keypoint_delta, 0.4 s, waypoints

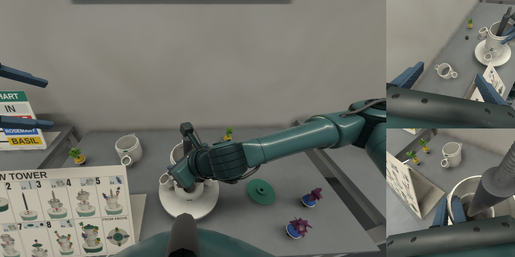R -56 375 261, -57 71 42, 61 1 79, 11. L -340 180 296, 46 67 59, 42 42 -80, 110. Base. Camera 624, 0 66 75, 100 0 0

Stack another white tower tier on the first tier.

R498507499510501511497501493 L500500500 B500500500
